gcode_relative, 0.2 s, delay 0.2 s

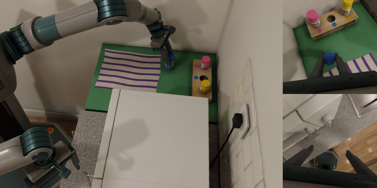R 628 12 1128, 0 0 -100, 0 -100 0, 128. L 423 770 958, 38 17 -91, 40 -92 0, 39. Base. Camera 1055 -33 2091, -42 40 -82, 68 73 1

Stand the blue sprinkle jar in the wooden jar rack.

T1 G91 G1 X0.1 Y0.4 Z-0.1
T2 G91 G1 X11.6 Y3.0 Z31.8 A0.0 B0.0 C0.0 S29.0
